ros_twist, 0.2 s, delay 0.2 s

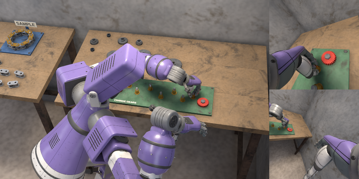R 320 -364 307, 0 0 -100, 100 0 0, 96, tips 15 -12 123, 21 106 124, 4 106 125, -13 107 122. L 603 -19 41, 0 0 -100, -99 -11 0, 11, tips 15 -33 124, 24 -59 126, 6 -59 125, -11 -43 56. Base. Camera -134 -956 1390, 27 61 -74, 88 -47 -6

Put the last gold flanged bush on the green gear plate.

right_twist: {linear: {x: 0.000, y: 0.000, z: 0.000}, angular: {x: 0.00, y: 0.00, z: 0.00}}
right_gripper: {position: 0.096}
right_thumb: {thumb_x: 0.000, thumb_y: 0.000, thumb_z: 0.000}
right_index: {index_x: 0.000, index_y: 0.000, index_z: 0.000}
right_middle: {middle_x: 0.000, middle_y: 0.000, middle_z: 0.000}
right_ring: {ring_x: 0.000, ring_y: 0.000, ring_z: 0.000}
left_twist: {linear: {x: 0.000, y: 0.000, z: 0.000}, angular: {x: 0.00, y: 0.00, z: -0.02}}
left_gripper: {position: 0.000}
left_thumb: {thumb_x: -0.003, thumb_y: 0.012, thumb_z: 0.003}
left_index: {index_x: 0.001, index_y: -0.007, index_z: 0.003}
left_middle: {middle_x: 0.001, middle_y: -0.008, middle_z: 0.003}
left_ring: {ring_x: 0.000, ring_y: 0.000, ring_z: 0.000}
cmd_vel: {linear: {x: 0.000, y: 0.000}, angular: {z: 0.00}}
